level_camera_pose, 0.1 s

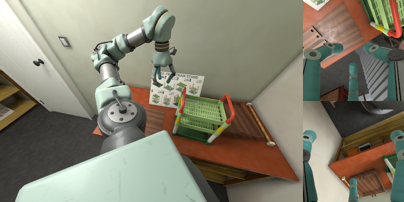R 429 378 -56, 0 100 0, -38 0 92, 142, tips 0 -82 147, 71 41 147, -71 41 147. L 54 301 446, 7 100 -3, 96 -7 -28, 46, tips 0 31 147, 26 -16 147, -27 -16 147. Base. Head 67 46. Camera 699, 0 72 70, 100 0 0
R607595236500600500462500592142t500500500i500500500m500500500 L513575361507600497596493472046t500500500i500500500m500500500 B500500500 E500500

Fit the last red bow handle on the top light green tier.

L511575362506600497596493472047t500500499m501500500 E499500
